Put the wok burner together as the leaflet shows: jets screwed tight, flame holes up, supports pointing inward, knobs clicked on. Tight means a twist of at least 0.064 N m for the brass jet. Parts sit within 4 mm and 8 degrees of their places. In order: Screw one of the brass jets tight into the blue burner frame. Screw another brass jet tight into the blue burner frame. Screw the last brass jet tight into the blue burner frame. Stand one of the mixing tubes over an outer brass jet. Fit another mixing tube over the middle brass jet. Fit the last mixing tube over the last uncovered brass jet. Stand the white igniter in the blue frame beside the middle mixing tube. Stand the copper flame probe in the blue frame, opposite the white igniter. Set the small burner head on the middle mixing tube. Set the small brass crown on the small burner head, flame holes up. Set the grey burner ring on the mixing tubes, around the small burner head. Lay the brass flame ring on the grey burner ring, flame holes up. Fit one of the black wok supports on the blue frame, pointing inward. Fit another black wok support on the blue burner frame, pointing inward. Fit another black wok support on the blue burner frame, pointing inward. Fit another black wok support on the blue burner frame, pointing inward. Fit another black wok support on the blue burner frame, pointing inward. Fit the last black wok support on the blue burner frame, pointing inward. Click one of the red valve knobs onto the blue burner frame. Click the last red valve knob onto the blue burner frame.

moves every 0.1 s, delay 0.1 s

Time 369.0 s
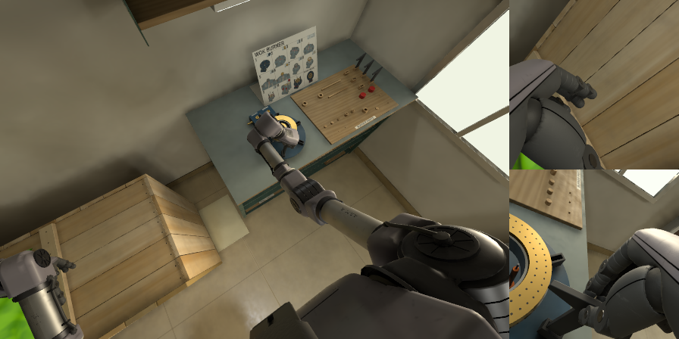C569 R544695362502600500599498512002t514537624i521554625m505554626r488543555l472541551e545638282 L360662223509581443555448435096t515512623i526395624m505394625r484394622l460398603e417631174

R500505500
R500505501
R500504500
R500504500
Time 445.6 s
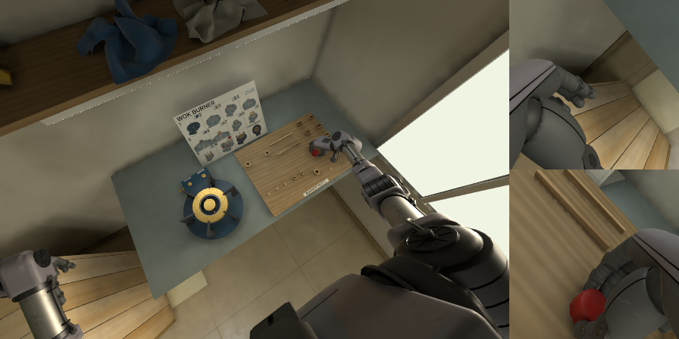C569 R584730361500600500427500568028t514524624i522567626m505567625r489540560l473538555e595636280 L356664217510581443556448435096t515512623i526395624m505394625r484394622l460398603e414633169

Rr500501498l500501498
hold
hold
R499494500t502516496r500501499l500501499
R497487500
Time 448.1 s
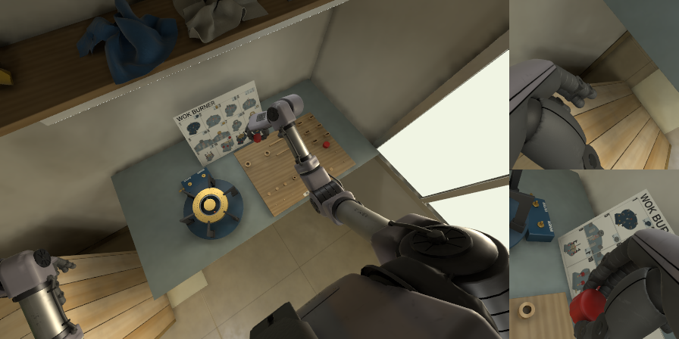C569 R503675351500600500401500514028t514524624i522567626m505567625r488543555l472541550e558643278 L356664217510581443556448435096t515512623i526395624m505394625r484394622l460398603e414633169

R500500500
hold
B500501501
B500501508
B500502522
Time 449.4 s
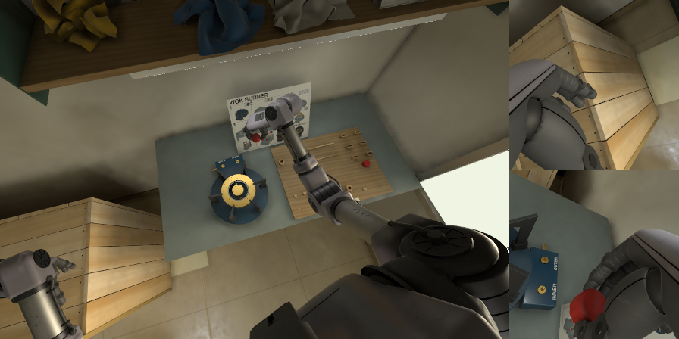C568 R500678353500600500401500512028t514524624i522567626m505567625r488543555l472541550e556647281 L357668216511582443557448436096t515512623i526395624m505394625r484394622l460398603e416636169

B501503542
B500502527
hold
R500500500500500501500
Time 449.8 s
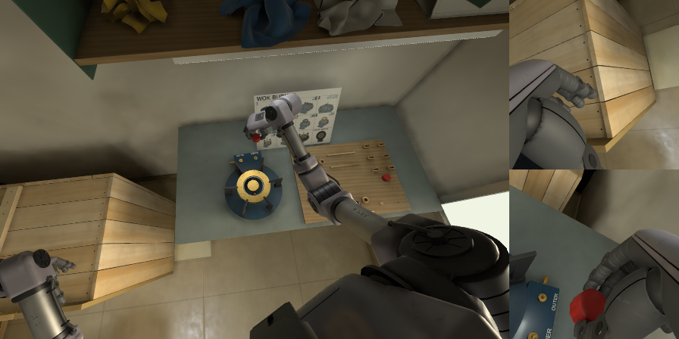C569 R502676354500600500401500514028t514524624i522567626m505567625r488543555l472541550e556645281 L357666219510582443556448436096t515512623i526395624m505394625r484394622l460398603e414635171

hold
hold
hold
R500510500
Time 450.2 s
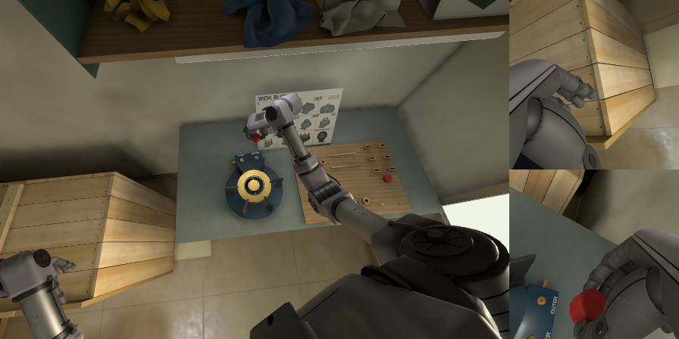C569 R503676354500600500401500514028t514524624i522567626m505567625r488543555l472541550e557645281 L357666220510581443556448435096t515512623i526395624m505394625r484394622l460398603e414635172

R501521500
R501533499501500501500
R501541499
R501549499t503517496i499489497m500493497
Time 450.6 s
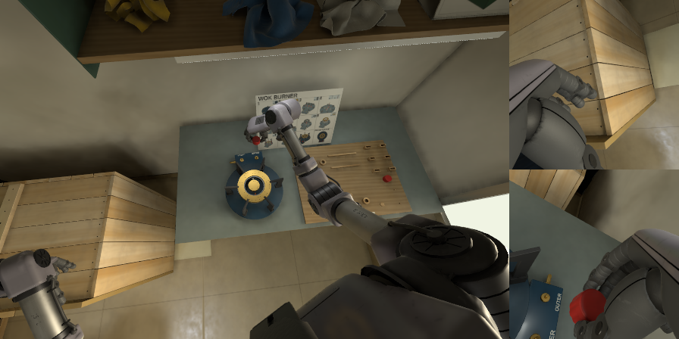C569 R503684354499600500401499514028t514524624i522567626m505567625r488543555l472541550e557646280 L357666220510581443556448435096t515512623i526395624m505394625r484394622l460398603e414635172

R501551500502500501500t503519495i499488497m500492497
R501550500t503522494i499487496m500491496
R502548499t503523494
R501539500502501500500
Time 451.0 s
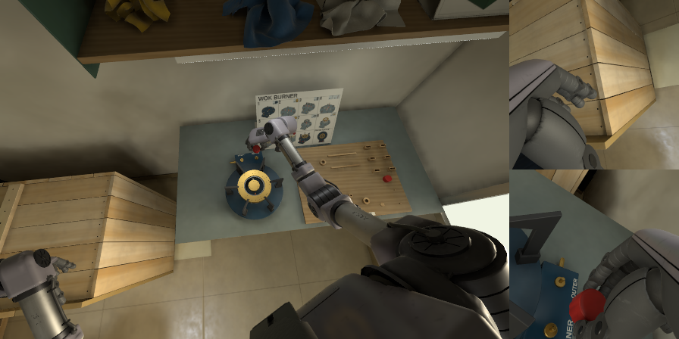C569 R504705354498600502401498514028t515524624i522567626m505566625r488543555l472541550e556647278 L357666220510581443556448435096t515512623i526395624m505394625r484394622l460398603e414635172

R500531500
R500522499
R500513500
R500507501t502519495i499489497m500493498
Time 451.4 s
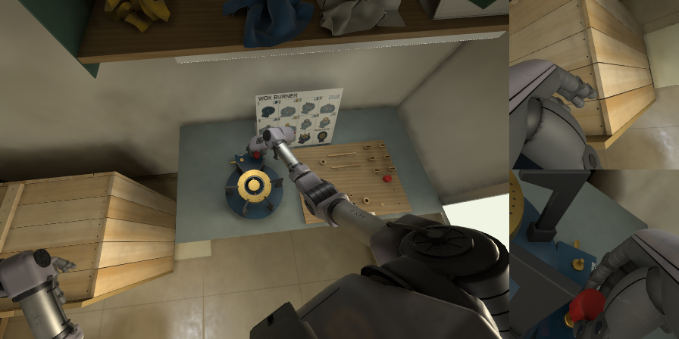C569 R504719354498600503401498515028t515524624i522567626m505566624r488543555l472541550e554645280 L357666220510581443556448435096t515512623i526395624m505394625r484394622l460398603e414635172

Rt501516496i499490497m500495498
hold
hold
Ri499490498m500494498
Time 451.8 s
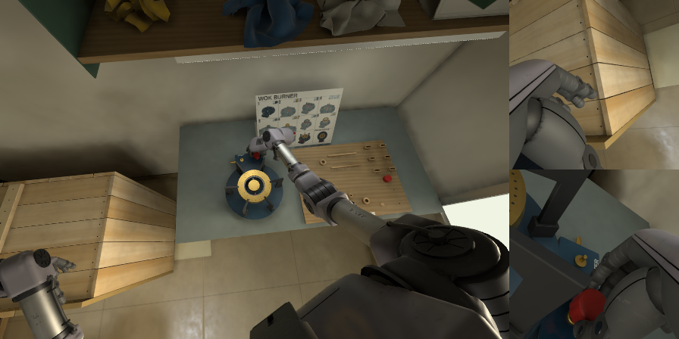C569 R504721354498600503401497515028t515524624i522567626m505567625r488543555l472541550e553645280 L357666220510581443556448435096t515512623i526395624m505394625r484394622l460398603e414635172

R500500501497500497500
R499500502495500494500
R498501502496500495500t502517496i499489497m500493498
R499504500
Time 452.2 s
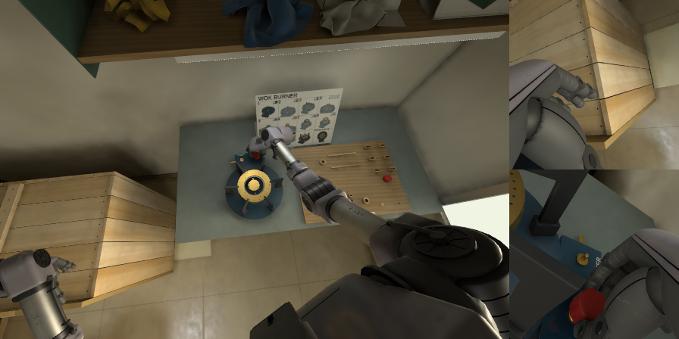C569 R504721355502600500401502515028t515524624i522567626m505567625r488543555l472541550e551643283 L357666220510581443556448435096t515512623i526395624m505394625r484394622l460398603e414635172

R501505499500500499500t502516496m500494498
R500505500i499490497
R500505500
R500505500
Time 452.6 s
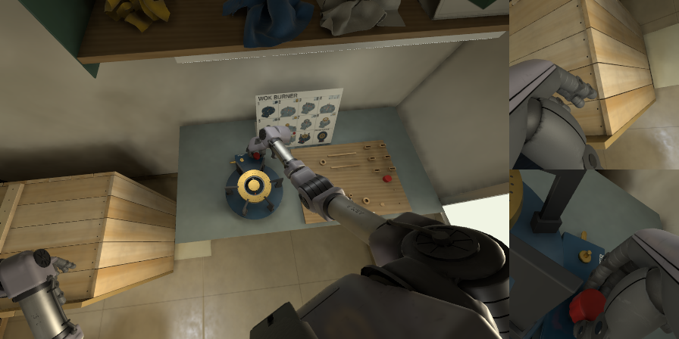C569 R504723354504600499401504515028t515524624i522567626m505567625r488543555l472541550e549642284 L357666220510581443556448435096t515512623i526395624m505394625r484394622l460398603e414635172

R500504500
R500504500
R500505501
R500505501
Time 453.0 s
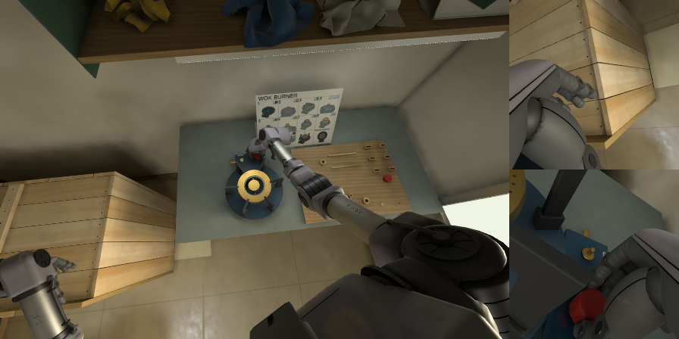C569 R504724354504600499401504515028t515524624i522567626m505567625r488543555l472541550e548642285 L357666220510581443556448435096t515512623i526395624m505394625r484394622l460398603e414635172

Rt502518495
R500500500t501521495i499490498m500494499
R501500499t501522494i499489497m500494498
hold
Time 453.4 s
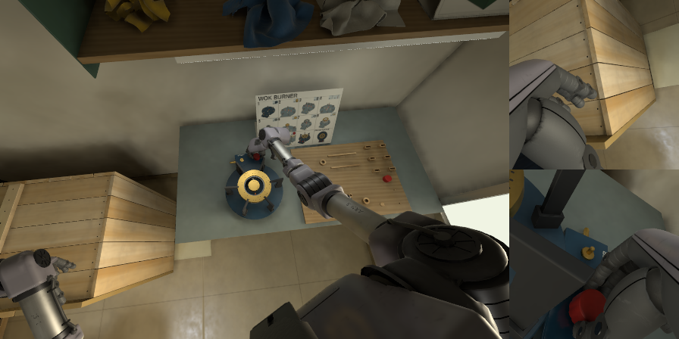C569 R503725355504600499401504515028t515523624i522567625m505566624r488543555l472541550e548641286 L357666220510581443556448435096t515512623i526395624m505394625r484394622l460398603e414635172

hold
hold
hold
Rt503528491i499485495m500490496r500500501l500499501
R501504500t506542482i498478492m500483492
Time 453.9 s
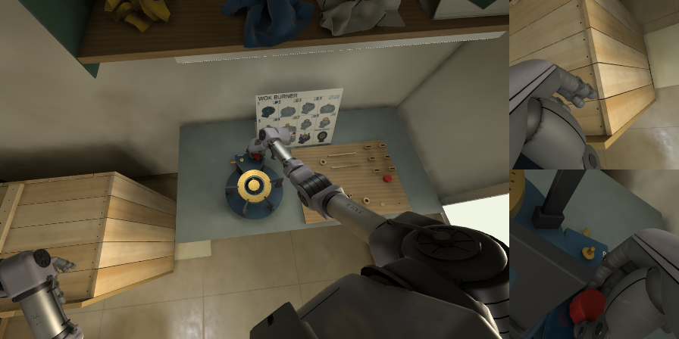C569 R504725355504600499401504515028t514524624i522566625m505566624r488543555l472540551e548641285 L357666220510581443556448435096t515512623i526395624m505394625r484394622l460398603e414635172

R501507500t507546478i498475490m500480491
R501508499t507546478
R501509499m500482492
R502510499m500481492
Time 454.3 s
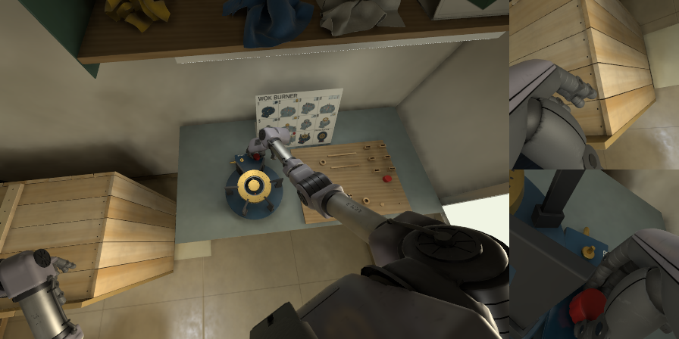C569 R503726355504600499401504515026t514524624i522566625m505565624r488543556l472540551e548641286 L357666220510581443556448435096t515512623i526395624m505394625r484394622l460398603e414635172

hold
hold
R501498499
R502496499
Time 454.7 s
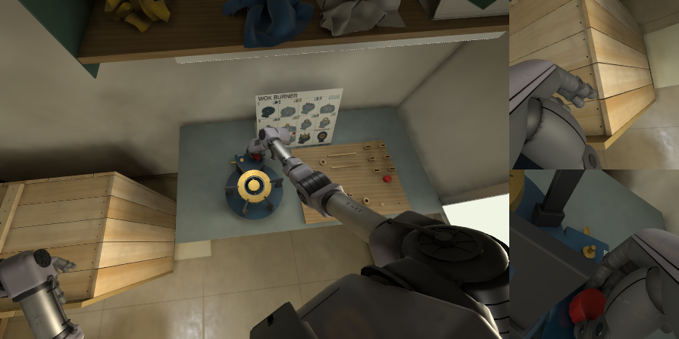C569 R503726355504600499401504515026t514524624i522565625m505564624r488543556l472540551e547640287 L357666220510581443556448435096t515512623i526395624m505394625r484394622l460398603e414635172

hold
hold
R501498500m500480490r500500499l500501499
hold
R500500500500500500500
